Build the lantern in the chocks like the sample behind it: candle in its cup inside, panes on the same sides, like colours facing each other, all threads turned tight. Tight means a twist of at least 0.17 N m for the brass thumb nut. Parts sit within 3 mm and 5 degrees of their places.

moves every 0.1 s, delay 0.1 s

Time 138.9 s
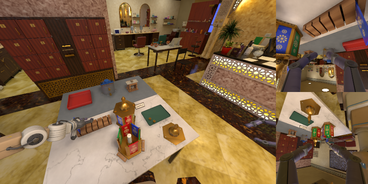C539 R624600302422557526468500405050t500466646i500533646e638524244 L406644348503567574400502502022t500520646i500481646e371571256

L448501505498474501500e506500509
L458502504498479501500
L470504503499485501500
L483508501499491500500
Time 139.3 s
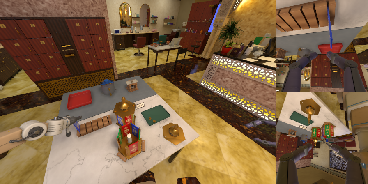C539 R624600302422557526468500405050t500466646i500533646e638524244 L382645351474569568407500464022t500520646i500481646e373572258

L490507500500495500500
L495506500
L497504499500499500500
hold
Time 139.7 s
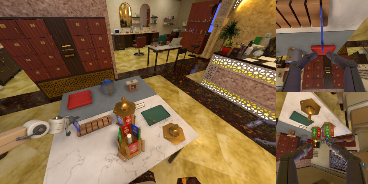C539 R624600302422557526468500405050t500466646i500533646e638524244 L377649351468569565410500455022t500520646i500481646e375574259

hold
hold
L500506497t500495500i500505500
L500513496
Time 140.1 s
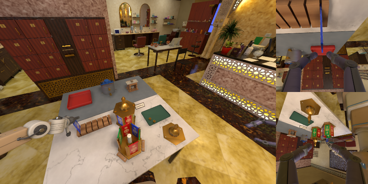C539 R624600302422557526468500405050t500466646i500533646e638524244 L377650351468569564411500455022t500519646i500481646e375574259

L500513496t500495500
L500509498t500495500i500505500
L499505498t500495500i500505500
Lt500495500i500505500
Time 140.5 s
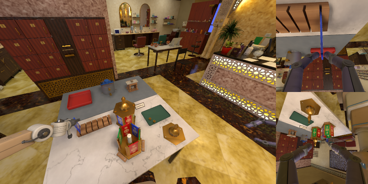C539 R624600302422557526468500405050t500466646i500533646e638524244 L377655350468570564411500455009t500512646i500487647e377577260

Lt500495500i500505500
Lt500495500i500505500
Lt500495498i500507497
L499498499t500487492i500521488
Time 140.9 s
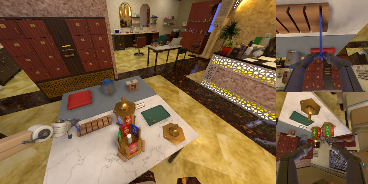C539 R624600302422557526468500405050t500466646i500533646e638524244 L377655350468569564411500455002t500508647i500490648e377577260

L499496499t500479486i500533478
L499492499t500477485i500534477
L499485499t500477486
L499479499
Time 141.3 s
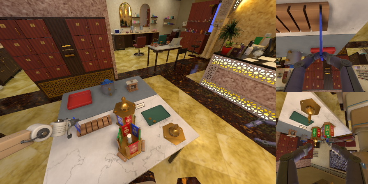C539 R624600302422557526468500405050t500466646i500533646e638524244 L377653350468570564411500455000t500507645i500492646e376576259

L500473499t500478487
L501469498500501500500
L507468496500506500500
L513468493500512500500e487481492
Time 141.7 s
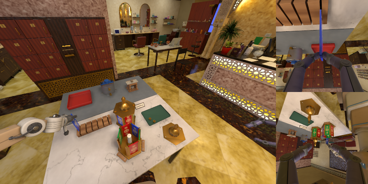C539 R624600302422557526468500405050t500466646i500533646e638524244 L378642350469569565410500457000t500507645i500492646e373572257

L522475488500520500500
L530481484500526500500
L535484482500530500500
L537484482500532500500
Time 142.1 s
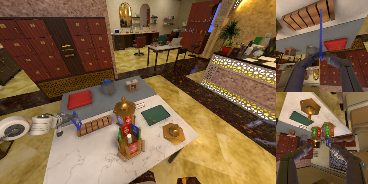C539 R624600302422557526468500405050t500466646i500533646e638524244 L390632345490569571401499487000t500507645i500492646e366564251

L538483483500533499500
L539483483500534499500
L539483483500534500500
L538483483500533500500
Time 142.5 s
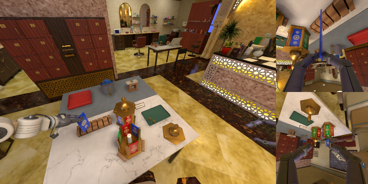C539 R624600302422557526468500405050t500466646i500533646e638524244 L408625338525570567406499535000t500507645i500492646e362560245

L539482483500533499500
L539482484500533499500
L538483484500533499500e508490523
L539483484500533500500
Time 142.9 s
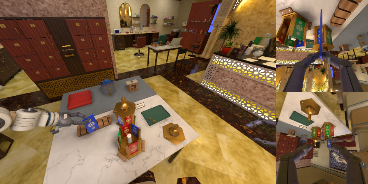C539 R624600302422557526468500405050t500466646i500533646e638524244 L426618331554570548434499576000t500507645i500492646e363557248

L539483484500532500500
L540483484499532499500
L540483484499533500500
L539483485500532500500
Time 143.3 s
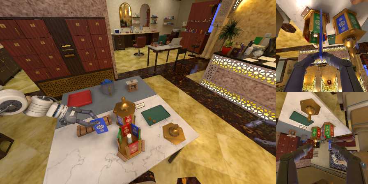C539 R624600302422557526468500405050t500466646i500533646e638524244 L444611323570570516478500598000t500507645i500492646e369552260

L540486485500532500500
L539491484500532500500
L538494484500531500500
L535498486500527500500
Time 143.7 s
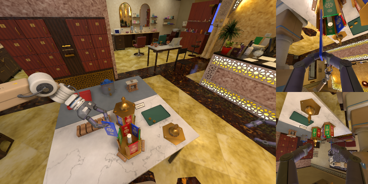C539 R624600302422557526468500405050t500466646i500533646e638524244 L461606316569570481527500596000t500507645i500492646e384546277

L527503489500521500500
L518507491500515500500
L510508494500509500500
L504507496501504500500
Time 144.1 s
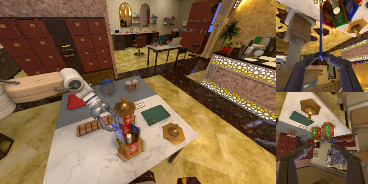C539 R624600302422557526468500405050t500466646i500533646e637523243 L472608312561570461554500584000t500507645i500492646e403541288

L501504498501501500500
L499501498
L499499498500500500500
hold
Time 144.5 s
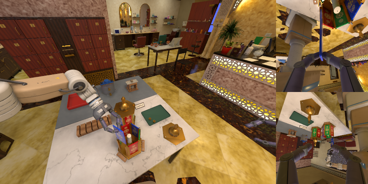C539 R624600302422557526468500405050t500466646i500533646e637523243 L473610311560570460555500583000t500507645i500492646e406542289

L499499498
L499503499499501500500
L500507499498502501500
L501509499498503501500
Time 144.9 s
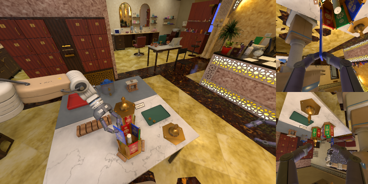C539 R624600302422557526468500405050t500466646i500533646e637523244 L473612312559569459556501583000t500507645i500492646e408542290

L500510499
L499510499500501501500
L499509498
L499505498
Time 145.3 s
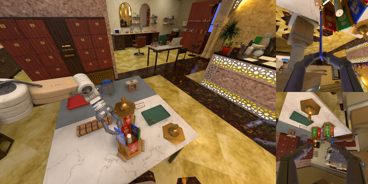C539 R624600302422557526468500405050t500466646i500533646e637523243 L473617312557570456559503581000t500507645i500492646e413544291

hold
hold
hold
L499508498
L499519498
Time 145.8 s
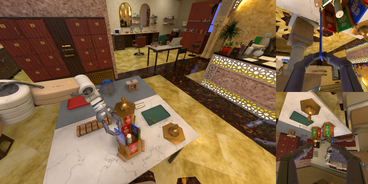C539 R624600302422557526468500405050t500466646i500533646e637523243 L473618312557570456559503581000t500507645i500492646e413545291

L499529498
L499536499
L499542499
L499544498
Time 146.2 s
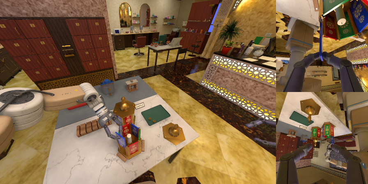C539 R624600302422557526468500405050t500466646i500533646e637523243 L473630312557570456559503581000t500507645i500492646e418553291

L499539498
L499532498
L499522499
L499515499
